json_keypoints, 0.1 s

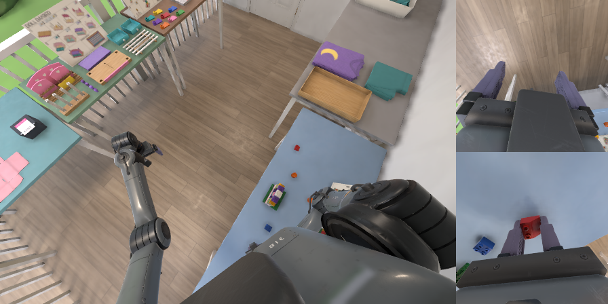R -58 -24 799, 0 0 -100, 13 99 0, 31. L 607 188 979, 0 0 -100, 0 -100 0, 94. Base. Camera 205 -28 1731, 27 -17 -95, -53 -85 0
{"right": {"points": [-57.3, -24.3, 919.4, -60.8, -49.8, 799.5, -54.2, 1.0, 799.4]}, "left": {"points": [606.7, 188.3, 1099.5, 606.7, 131.3, 979.5, 606.7, 245.3, 979.5]}, "base": [0.0, 0.0, 0.000]}

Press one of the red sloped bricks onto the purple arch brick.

{"right": {"points": [-49.6, -36.9, 944.0, -50.0, -47.0, 824.0, -49.6, -27.0, 824.0]}, "left": {"points": [606.8, 188.2, 1099.5, 606.8, 131.2, 979.5, 606.8, 245.2, 979.5]}, "base": [-0.1, 0.0, 0.000]}
